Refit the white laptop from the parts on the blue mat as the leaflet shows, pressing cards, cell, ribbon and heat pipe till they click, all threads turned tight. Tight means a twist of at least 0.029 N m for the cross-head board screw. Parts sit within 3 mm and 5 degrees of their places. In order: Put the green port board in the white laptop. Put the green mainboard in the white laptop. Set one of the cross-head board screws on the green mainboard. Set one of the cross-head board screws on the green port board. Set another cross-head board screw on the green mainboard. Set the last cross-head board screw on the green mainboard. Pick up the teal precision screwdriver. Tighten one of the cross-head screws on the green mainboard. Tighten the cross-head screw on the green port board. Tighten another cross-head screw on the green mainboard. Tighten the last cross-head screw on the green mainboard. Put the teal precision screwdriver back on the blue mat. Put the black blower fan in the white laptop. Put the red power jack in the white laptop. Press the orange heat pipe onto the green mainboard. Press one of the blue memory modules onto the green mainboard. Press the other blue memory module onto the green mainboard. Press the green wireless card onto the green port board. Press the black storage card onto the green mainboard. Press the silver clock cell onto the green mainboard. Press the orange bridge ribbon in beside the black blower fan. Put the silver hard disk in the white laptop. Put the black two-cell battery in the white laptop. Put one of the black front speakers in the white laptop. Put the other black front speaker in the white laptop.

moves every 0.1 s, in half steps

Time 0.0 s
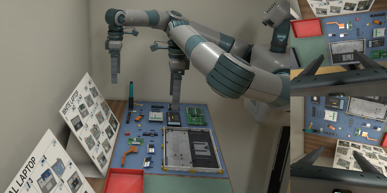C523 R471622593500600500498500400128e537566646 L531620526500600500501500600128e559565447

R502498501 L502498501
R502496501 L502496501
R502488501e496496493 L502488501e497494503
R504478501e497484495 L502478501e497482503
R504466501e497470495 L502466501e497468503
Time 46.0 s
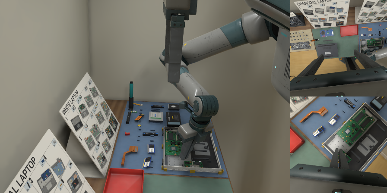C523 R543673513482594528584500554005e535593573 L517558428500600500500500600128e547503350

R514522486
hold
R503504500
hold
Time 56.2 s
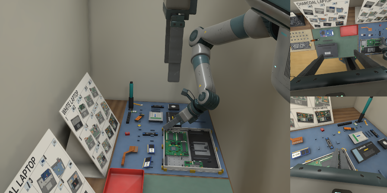C523 R529676577441571538554500584005e570581622 L517558429500600500500500600128e547503350

R501508498
R501508498
R503506500
R503504500
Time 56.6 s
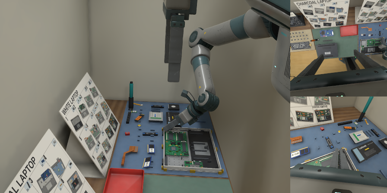C523 R529677577441571539554500584005e570582621 L517558429500600500500500600128e547503350

hold
R501500498
hold
hold
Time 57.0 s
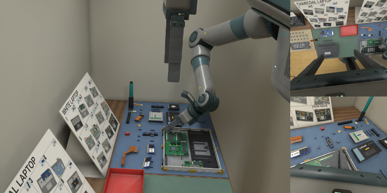C523 R529678577441571538554500584005e570583621 L517558429500600500500500600128e547503350

R500498500500502500510
R501496498500500500505
R501486498
R500470500500500500500
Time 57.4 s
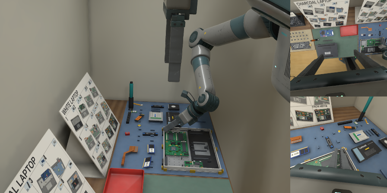C523 R529677577441571539554500584010e570582621 L518558429500600500500500600128e547503350

R486456517487512500500
R464454545466530498500
R437462575444554496500e554400564
R417472600431574493500
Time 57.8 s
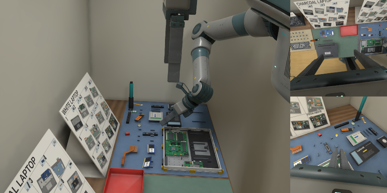C523 R524671582447577536565510575010e575573628 L517558428500600500500500600128e547503350

R404482610424586490509
R400488612425594488500
R398494611430598485500
R401500607438600481500
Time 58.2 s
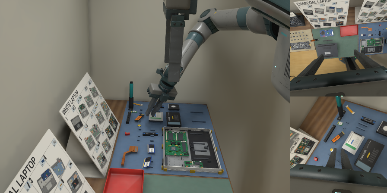C523 R509670600468592523593525527019e581561634 L517558429500600500500500600128e547503350

R404504603445598479500e454506478
R412510593455592476500
R424512582462584477500
R436514569472572477500
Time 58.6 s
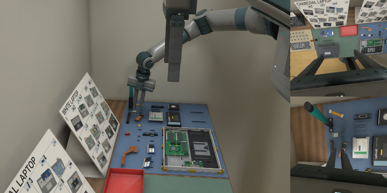C523 R494672617489599508595513471019e573562629 L517558429500600500500500600128e547503350

R451514555479558481500
R468518533487538487500
R483522517495522493500
hold
